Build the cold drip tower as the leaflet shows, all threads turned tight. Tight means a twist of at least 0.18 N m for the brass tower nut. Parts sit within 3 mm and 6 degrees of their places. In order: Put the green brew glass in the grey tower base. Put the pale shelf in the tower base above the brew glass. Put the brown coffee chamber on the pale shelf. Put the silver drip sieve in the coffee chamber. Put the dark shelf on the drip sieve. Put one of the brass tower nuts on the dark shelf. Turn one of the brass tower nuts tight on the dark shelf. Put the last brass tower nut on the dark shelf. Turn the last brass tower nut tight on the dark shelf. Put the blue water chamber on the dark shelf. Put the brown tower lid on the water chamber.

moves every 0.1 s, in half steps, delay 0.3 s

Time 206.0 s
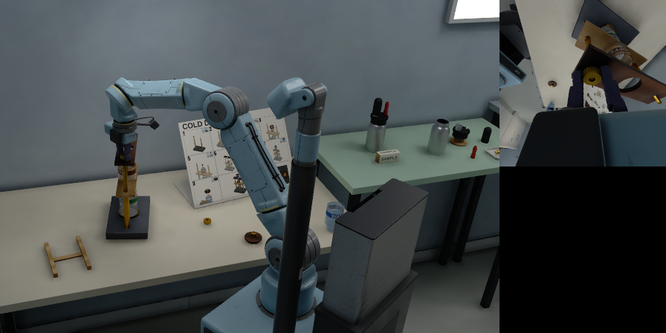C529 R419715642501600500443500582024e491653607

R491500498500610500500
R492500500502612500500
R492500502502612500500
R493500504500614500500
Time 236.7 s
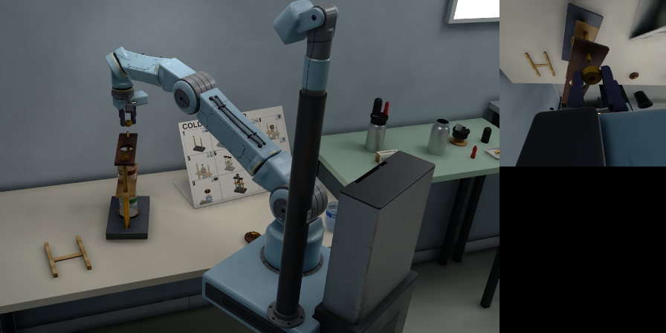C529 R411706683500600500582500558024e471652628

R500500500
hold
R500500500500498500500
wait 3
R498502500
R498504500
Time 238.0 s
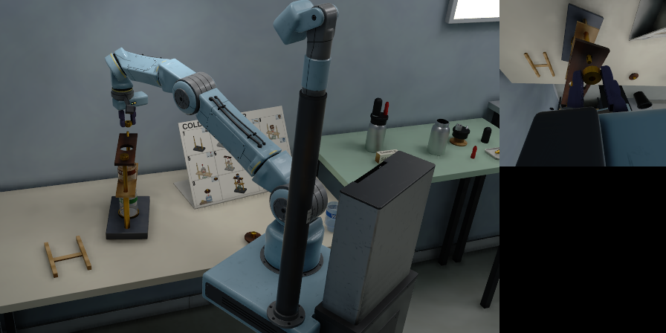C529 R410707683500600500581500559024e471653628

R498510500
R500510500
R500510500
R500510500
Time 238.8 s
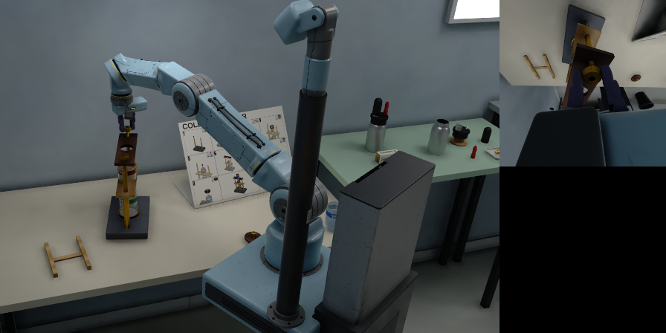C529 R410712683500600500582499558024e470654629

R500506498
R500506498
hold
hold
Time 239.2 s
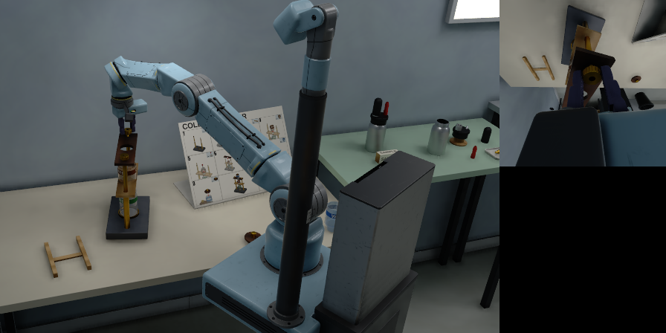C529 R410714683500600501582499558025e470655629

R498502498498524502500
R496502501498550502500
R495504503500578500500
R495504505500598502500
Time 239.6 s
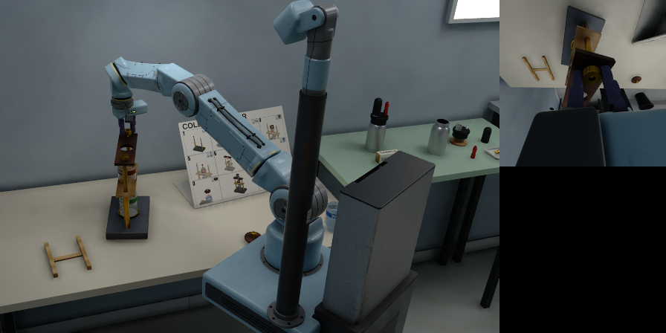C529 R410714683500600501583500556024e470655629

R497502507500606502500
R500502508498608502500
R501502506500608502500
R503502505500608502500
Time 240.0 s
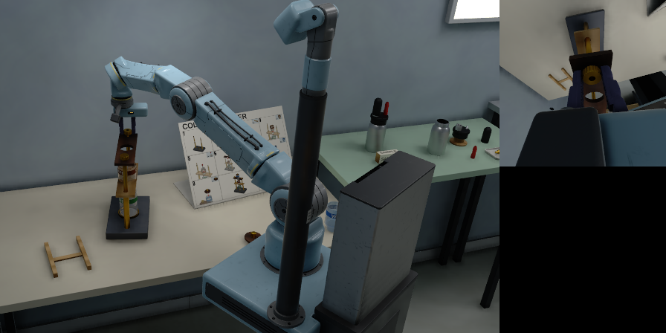C529 R409714685500600501600500508024e468657628

R505502503500608502500
R507502503500610502500
R508502500500610502500
R508502498500608502500
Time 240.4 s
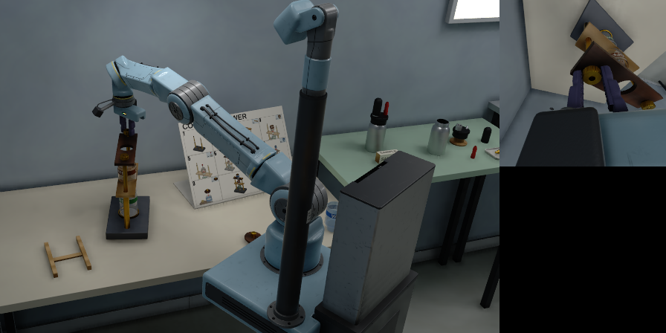C529 R410714687500600501575500434024e467660628

R507502496502608502500
R509502494502608502500
R507502492502606502500
R506502490502608502500
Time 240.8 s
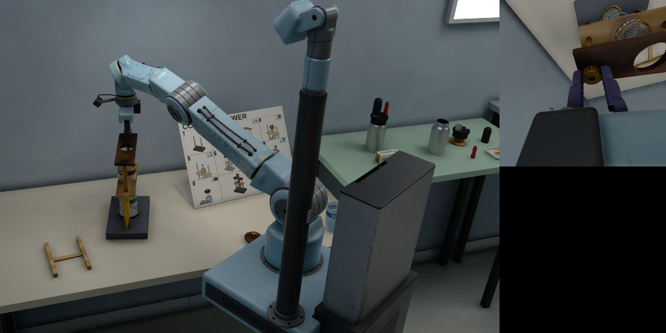C529 R412714688500600500503500400024e466660627

R504502489502598502500
R502502489500580500500
R500502492500554500500
R499502494500528500500
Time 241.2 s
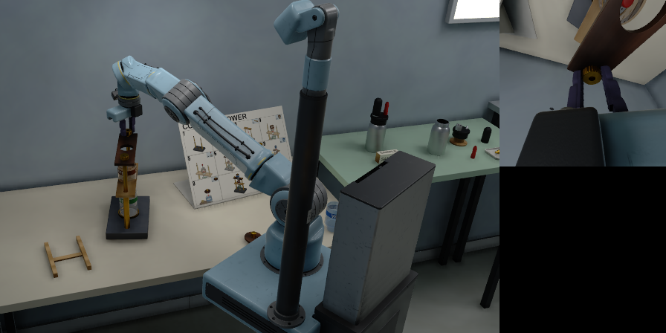C529 R415715687500600500429500429024e464657622

hold
hold
R500500500
hold
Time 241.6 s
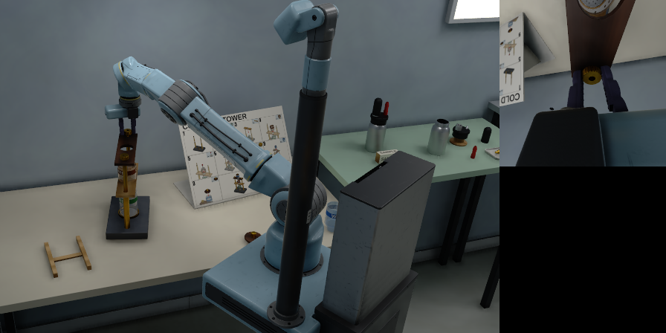C529 R415715686500600500406500465024e462657620

hold
hold
R500500500500500500510
R500500500500500500509
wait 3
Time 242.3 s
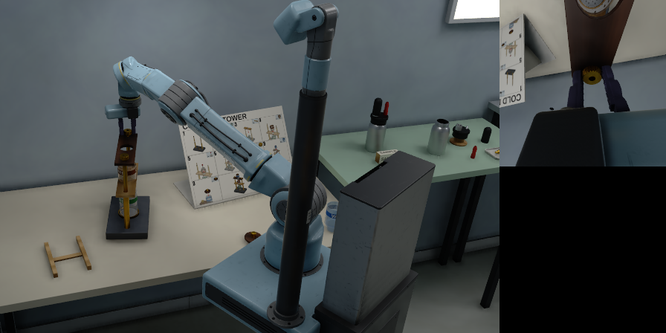C529 R415715686500600500406500465034e462657620

R500498502500484500500
R501498504500462500500
R498498509500434500500
R494498510500408498500
R490500510498396498500
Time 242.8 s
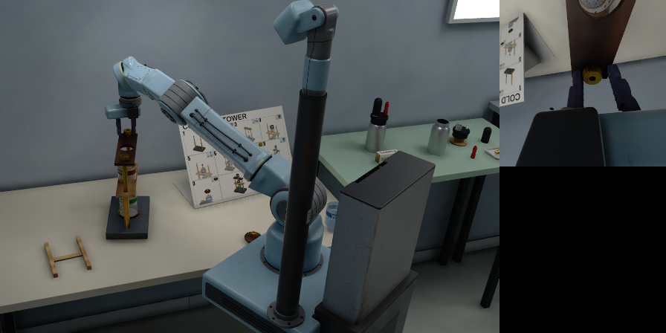C529 R415715686500600500408500461034e462657620

R487500507498396500500
R487500505500396500500
R486500501500398498500
R485502499498398498500
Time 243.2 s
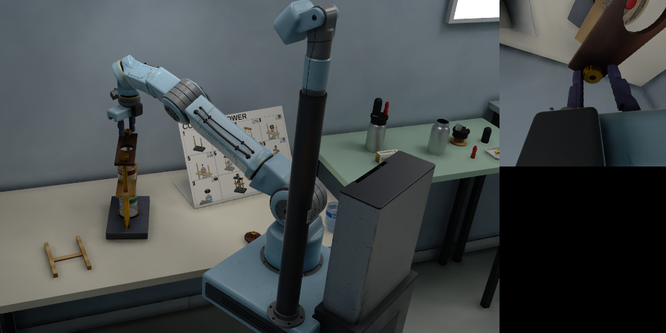C529 R414714688500600500449500414034e465658624

R487502499498396498500
R489500494500396500500
R487500488500396500500
R489500488500394498500
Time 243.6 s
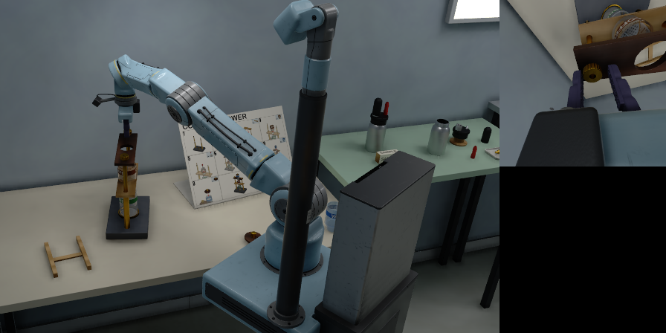C529 R411714688500600500524500403034e466661628

R494500489500394498500
R497500486498394498500
R499500484498392498500
R501500485500392500500
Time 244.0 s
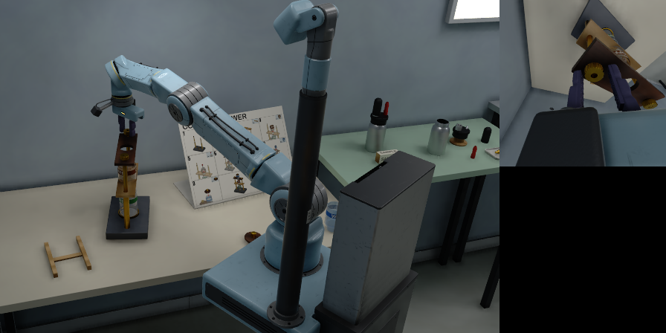C529 R409714686500600500587500451034e466661629

R505500487500392500500
R509498486500392500500
R510502490500392498500
R510500492500392498500
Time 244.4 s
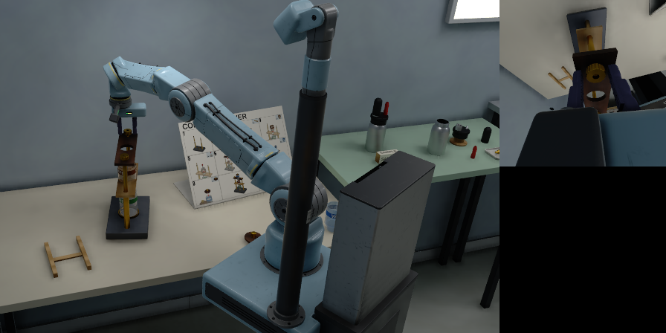C529 R408714683500600500592500539034e469655628

R513500495498392498500
R516498497498392500500
R514500499500392500500
R515500503500394500500
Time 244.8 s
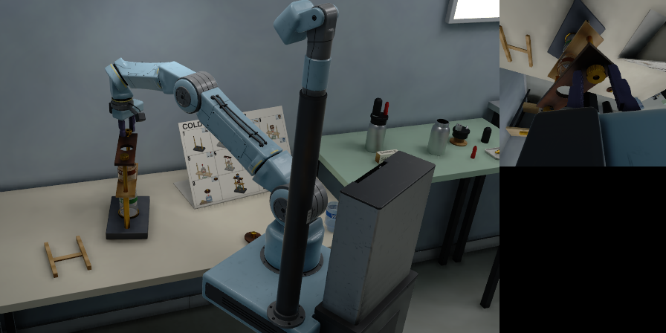C529 R411714681500600500534500594034e473651629

R513500505500398500500
R508500509500418500500
R502500508500440498466
R499502504500470498500
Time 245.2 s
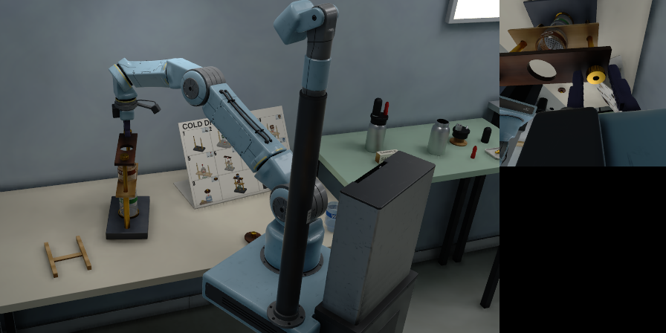C529 R414714681500600500456500590034e478648632

hold
hold
hold
hold
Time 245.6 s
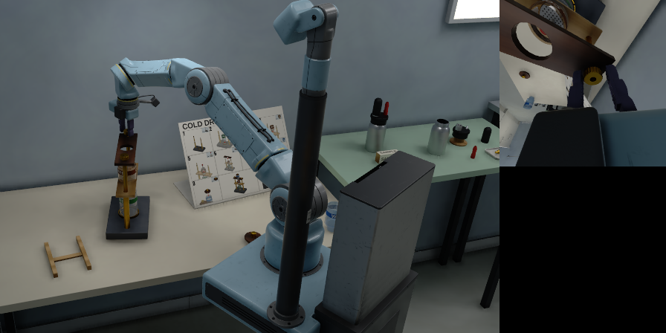C529 R414714682501600500426500567025e478649633

hold
hold
R500498498500524502500
R497498497500552502500
R495498495500580500500
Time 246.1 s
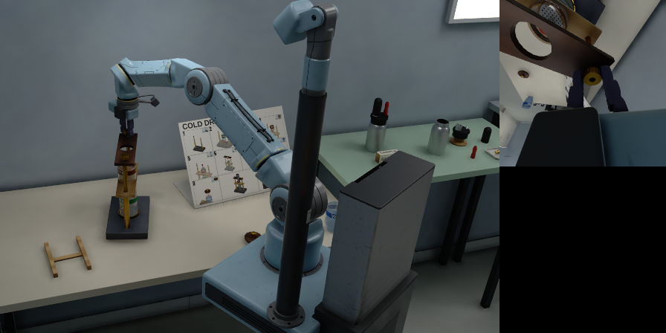C529 R414714682501600500426500567025e478649633

R493498495500598500500
R491498496500606500500
R489498498502610500500
R489498498502608500500
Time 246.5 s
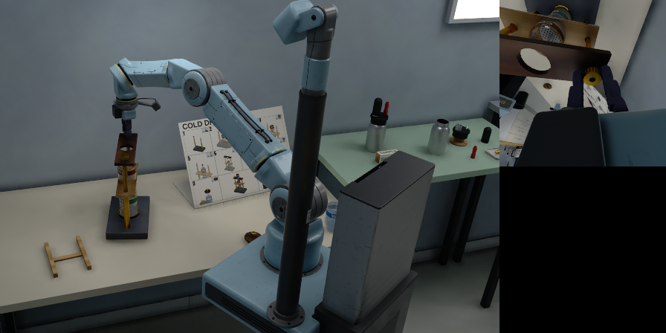C529 R413714682500600500470500596025e476650632

R490498500502612502500
R490498502500614502500
R492498502500612500500
R493498504500614500500
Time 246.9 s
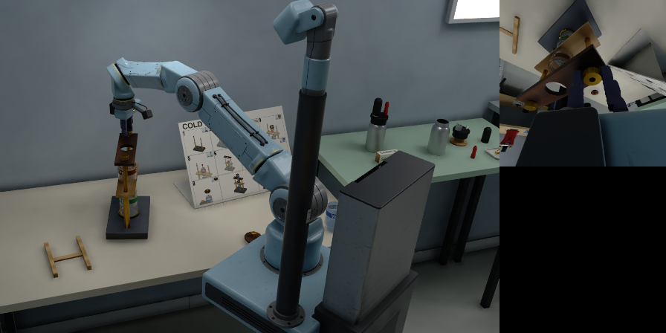C529 R411714682500600500540500592025e472652630

R495498503500614500500
R497498505500614500500
R497498505500610502500
R498498502500608502500
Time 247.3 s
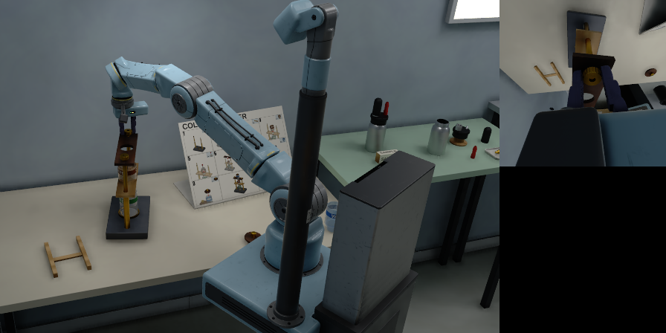C529 R409714685500600500598500522025e468657628

R500498502500610502500
R502498502500610502500
R502498500500608502500
R504498499501606504500
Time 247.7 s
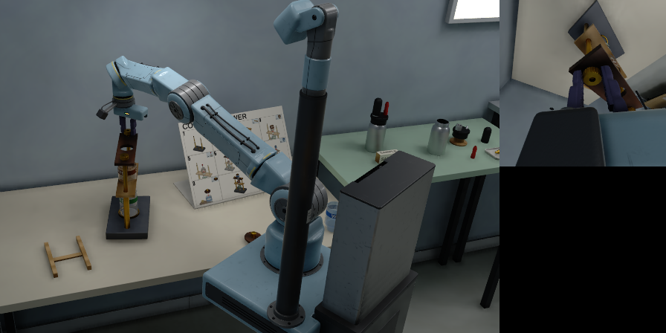C529 R410715687500600501588500453024e467659628

R503498497501606504500
R505498495501608504500
R505498495500610502500
R505498493502608502500
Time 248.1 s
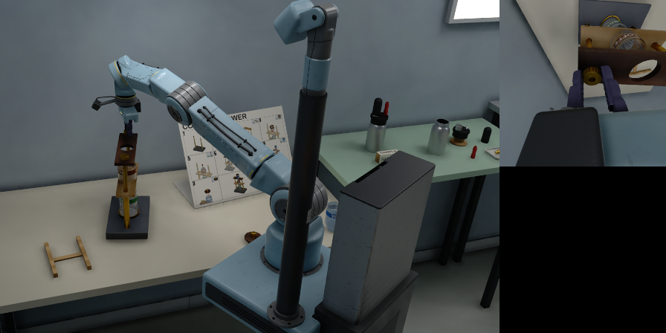C529 R412715688501600500528500404024e466660627

R504498491502608502500
R504498491502610502500
R502498489502604502500
R500498492502586502500
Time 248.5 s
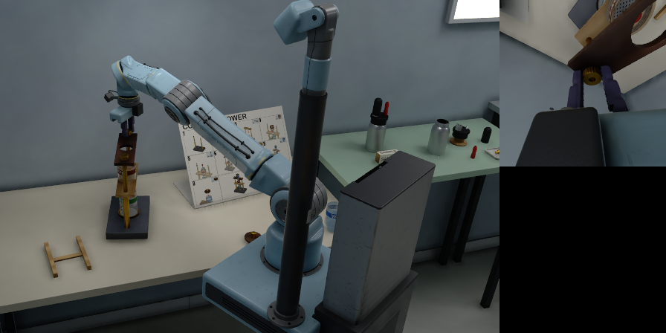C529 R415715687501600500441500419024e464658623

R499498494502562502500
R497496497502532502500
hold
hold
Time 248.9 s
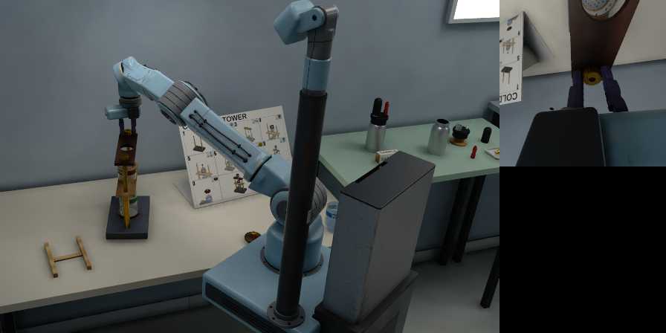C529 R416715685500600499405500469024e461657619

R496496501502500500510
R498496500502500500509
hold
R496498499
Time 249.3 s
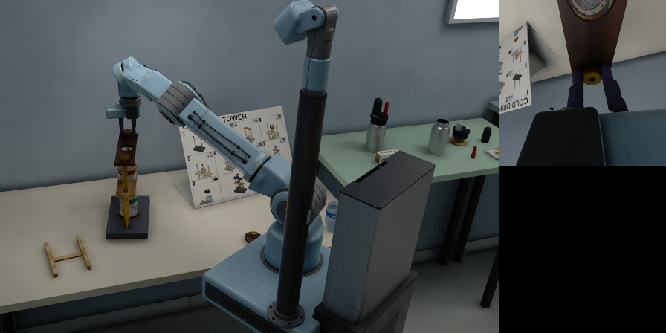C529 R416715685500600500404500473025e461657618

R498498500500494502500
R499500504500474500500
R500500508500448500500
R496500511498420500500
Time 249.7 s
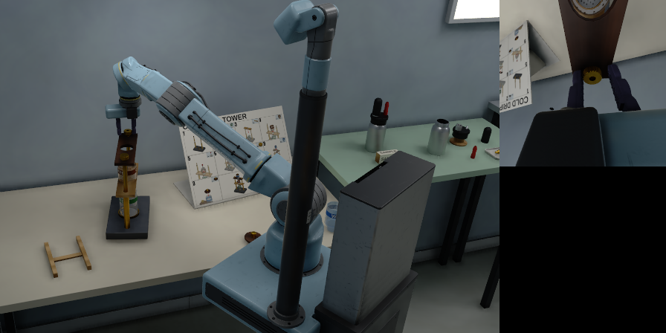C529 R416715686500600500404500471034e461657618

R492500510498402500500
R490500508500394498500
R487500507500394498500
R487500505498394498500
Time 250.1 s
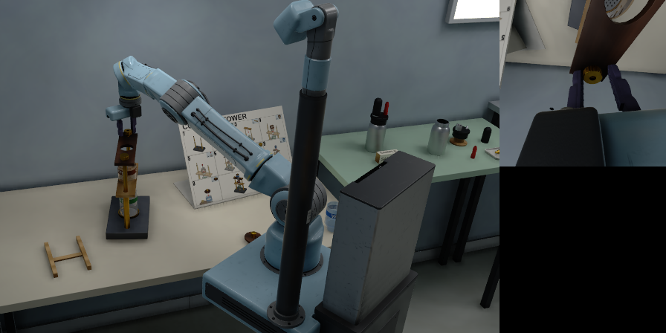C529 R415714687500600500428500431034e463657621

R484502503498396500500
R485500499498398500500
R487500495500398498500
R488500492500396498500
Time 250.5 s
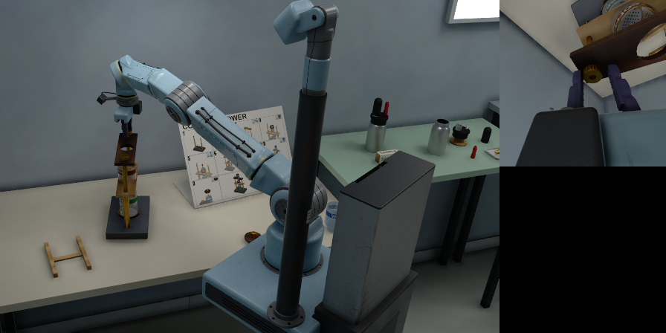C529 R412714689500600500499500400034e465660626

R487500488498394500500
R492500490498396500500
R493500487500392498500
R497500484500392498500
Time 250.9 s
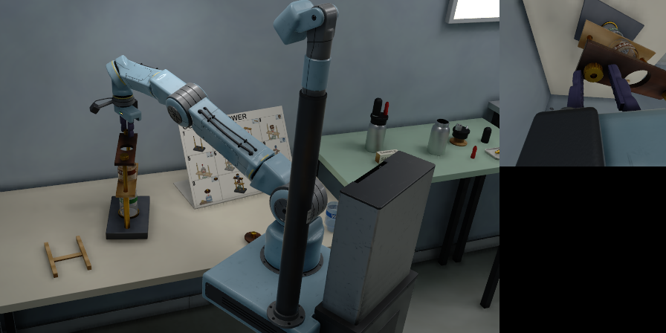C529 R409714687500600500570500429034e466662629

R499500484500394500500
R503500487500392500500
R505500487500390498500
R507500486498388498500
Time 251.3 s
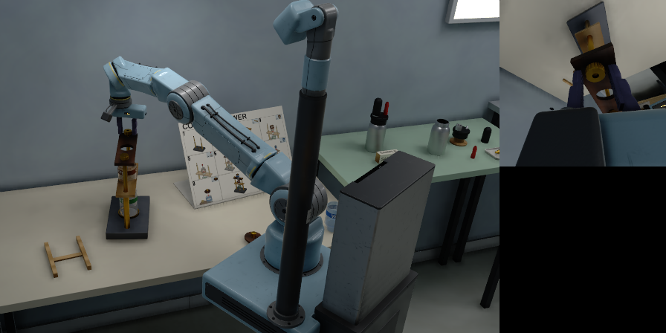C529 R408714684500600500599500513034e467658628

R510500490498392500500
R513500493500394500500
R513500495500392500500
R514498497500394498500
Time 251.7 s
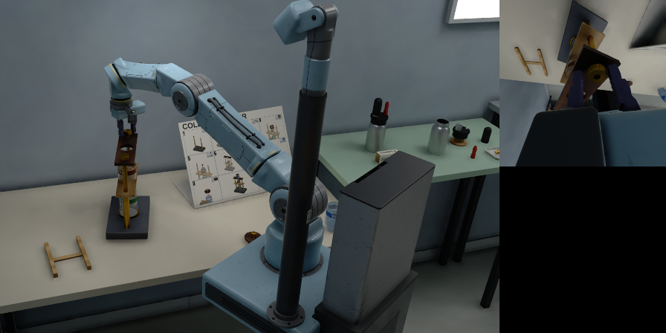C529 R409714681500600499565501576034e470654628

R515500501500394498500
R515500503500394500500
R513500505498394500500
R512500508498396500500
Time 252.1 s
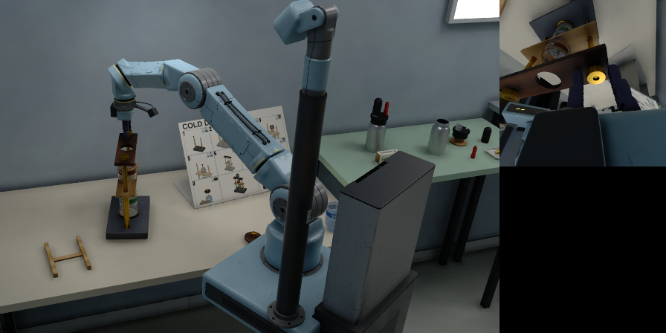C529 R413714681501600500480500598034e475649630

R508500510500398500500
R509500512500402500500
R504500511500412498500
R498502511500430498500
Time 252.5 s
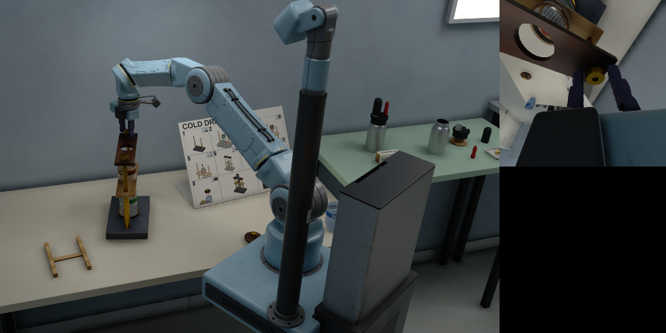C529 R415714682500600500422500562034e478648633

R495500507500454500466
R497500503500480500500
hold
hold
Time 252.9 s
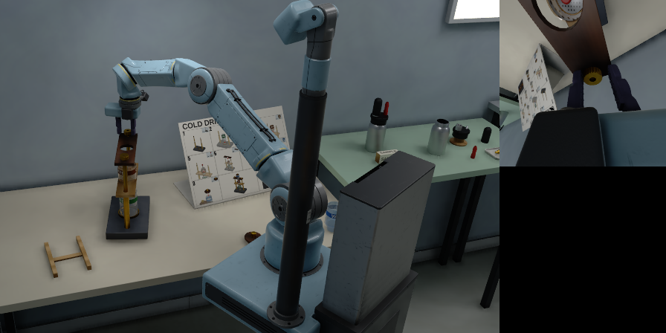C529 R416714684501600500400501507034e480650636

R498500500
hold
hold
hold
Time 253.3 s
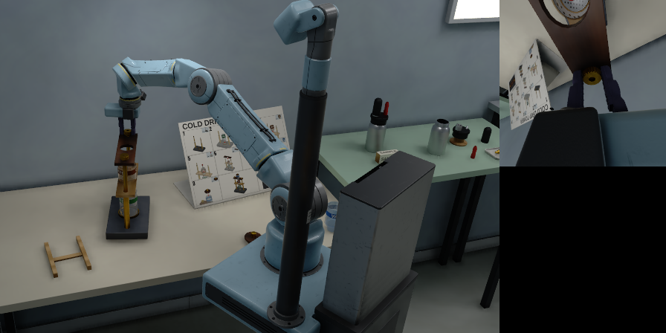C529 R415714684501600500400501501024e480651636

R498500498500524502500
R497500495500552502500
R496500493500574500500
R494500491500590502500
R494500491502598502500
R492500491500600500500
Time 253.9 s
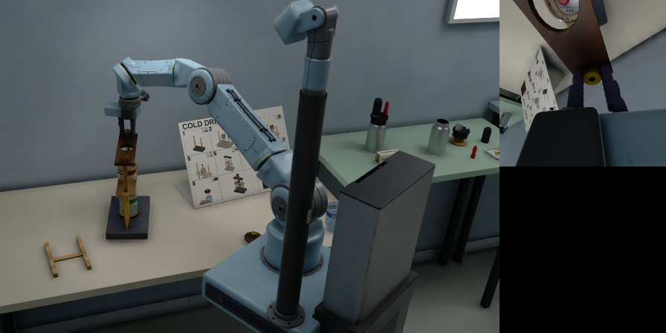C529 R415714684500600500402500520024e479650636

R490500492500602500500
R490500494502606500500
R490500494502608502500
R489500496500610502500
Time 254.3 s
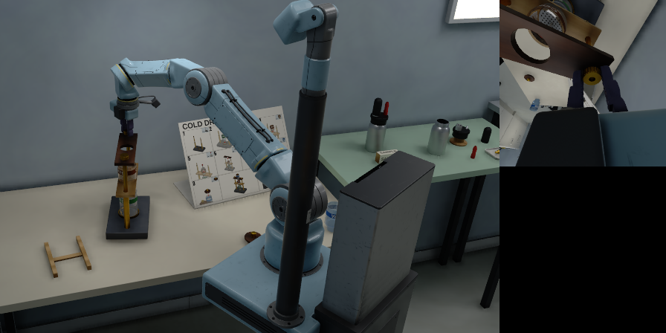C529 R414714682500600500447501585024e476650632

R489500498500608500500
R490500500500608500500
R490500500500606500500
R492500502500606500500
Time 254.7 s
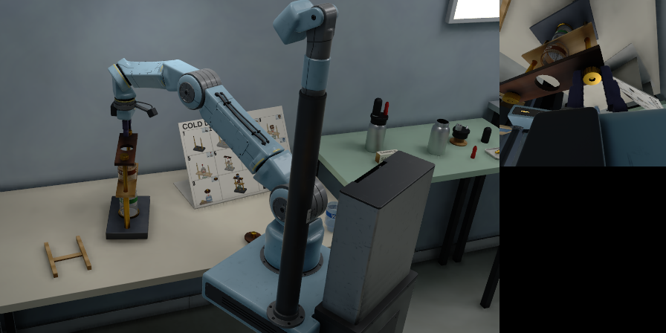C529 R411715682499600500526500597024e472652629

R492500502500608500500
R495500503500608500500
R497500503500608502500
R498498502500606502500
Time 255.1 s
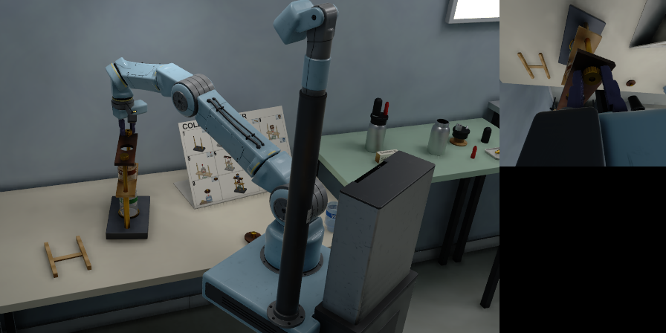C529 R410715684500600500583500556024e469655628

R499500504498608502500
R501500504498608502500
R502500502500608502500
R504500499500610502500
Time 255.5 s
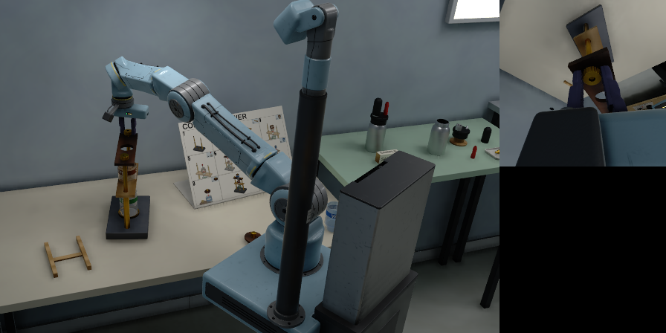C529 R410715686500600501595500469024e466660628

R504498499501608504500
R505498497501606504500
R505498495500608502500
R507498492502608502500e493484485
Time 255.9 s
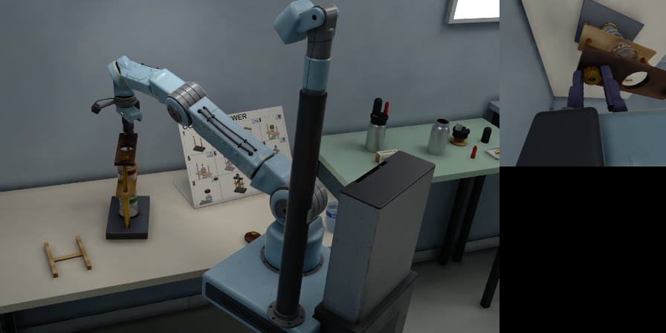C529 R411715688501600500551500414024e466661627

R507498492502606502500
R508498490502608502500
R506498489502608502500
R506498489502598502500
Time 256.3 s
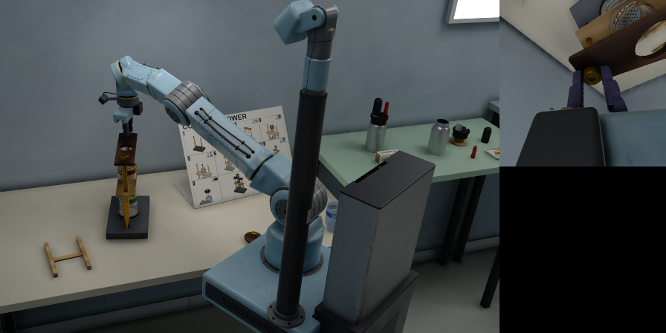C529 R414715688500600500463500407024e464658624

R504498491502578500500
R503498493500550500500
R501498496500522500500
R502498498500506500500
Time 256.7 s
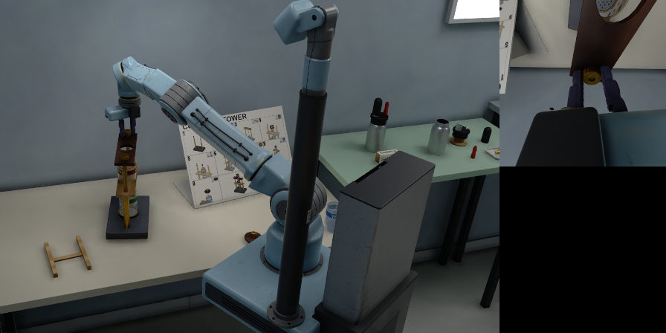C529 R415715686500600500409500458024e461657619

hold
hold
R500500500500500500500
hold
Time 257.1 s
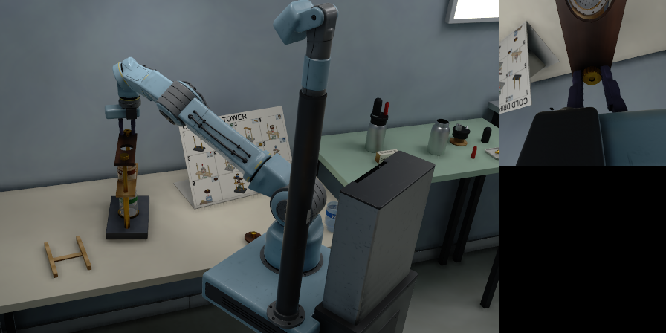C529 R415715685500600500403500474024e461657619

hold
hold
R500500500500500500510
hold
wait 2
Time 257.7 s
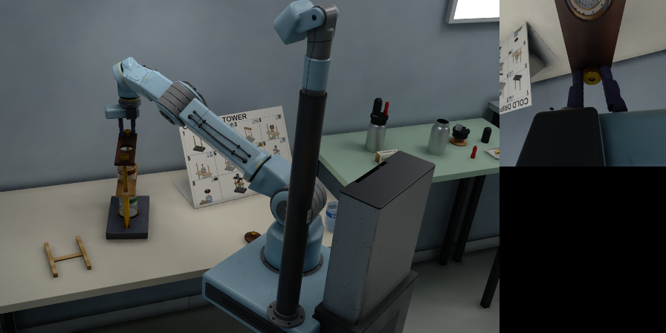C529 R415715685500600500403500474024e461657619

R500500500500492500500
R503498503500470500500
R504498507500444500500
R499498513498418500500
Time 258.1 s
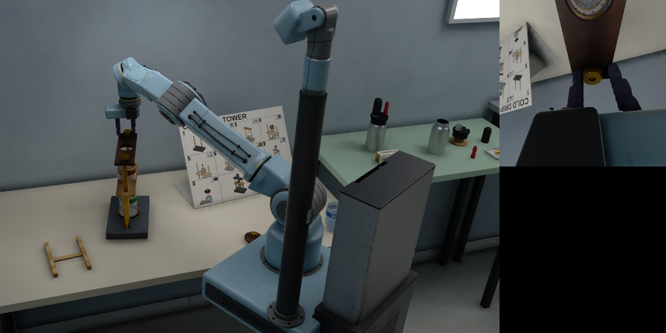C529 R415715686500600500403500474034e461657619

R492500512498400498500
R488502511500396498500
R485500505500392500500
R486500503498392500500
